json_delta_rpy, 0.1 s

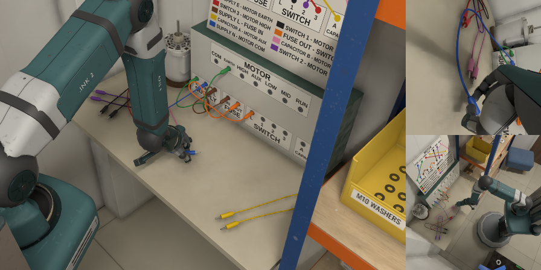R 555 -135 817, 17 -47 -87, 94 34 0, 1, tips 18 35 106, 18 57 107, 7 44 64. Base. Camera -258 -393 1717, 69 19 -70, 27 -96 1

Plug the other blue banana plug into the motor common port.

{"arm": {"position": {"x": -0.1, "y": -0.1, "z": 2.5}, "grip": 0.00}}
